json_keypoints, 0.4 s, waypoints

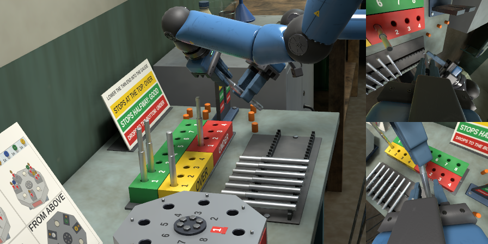R 415 -141 153, 58 40 -71, 58 -82 1, 34. L 457 -112 204, -35 -54 -76, -28 -72 64, 13. Base. Camera 219 1328 681, 22 -90 -37, -98 -21 -8
{"right": {"points": [344.8, -189.1, 237.5, 399.2, -119.1, 152.2, 430.2, -163.0, 152.9]}, "left": {"points": [498.4, -46.8, 296.0, 452.0, -123.7, 214.7, 461.1, -99.9, 193.7]}, "base": [0.0, 0.0, 0.000]}

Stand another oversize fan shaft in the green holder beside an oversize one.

{"right": {"points": [343.9, -187.7, 237.2, 398.8, -118.2, 151.8, 429.5, -162.6, 152.5]}, "left": {"points": [502.7, -41.9, 298.0, 459.5, -116.3, 213.2, 467.3, -95.7, 195.8]}, "base": [-0.5, 0.0, 0.001]}
